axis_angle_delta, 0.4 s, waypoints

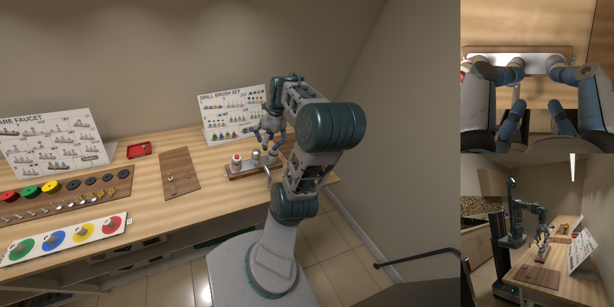R 488 -179 178, 1 -1 -100, -70 -72 0, 58, tips 0 -38 157, 38 0 158, 0 39 157, -38 0 157. Base. Head -16 47. Camera 16 141 684, 65 -19 -73, -28 -96 0

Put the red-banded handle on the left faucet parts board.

position: -0.1 13.3 -0.9; rotation: 0.74 0.68 0.04 0.3; gripper: 5.8; thumb: 0.0 -0.1 0.0; index: 0.0 0.0 0.0; middle: 0.0 0.0 0.0; ring: -0.1 0.0 0.0
head: 0.1 -0.1
